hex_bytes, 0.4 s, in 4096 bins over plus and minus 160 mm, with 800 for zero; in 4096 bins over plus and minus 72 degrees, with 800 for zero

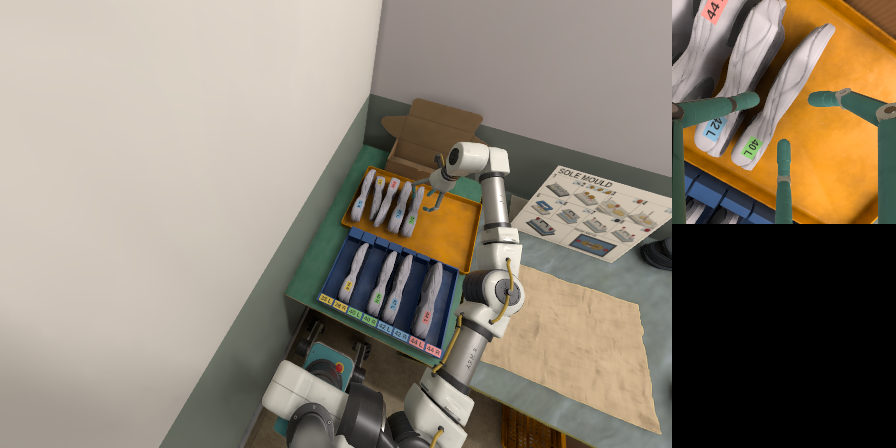R 345 770 482, -5 99 15, 93 10 -36, 58, tips 0 -36 199, 30 17 200, -31 17 199. Base. Camera 903, 0 90 44, 100 1 0

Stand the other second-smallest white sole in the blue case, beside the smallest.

7C881C9887FA8117FDABD800800800800800800800800800800800800
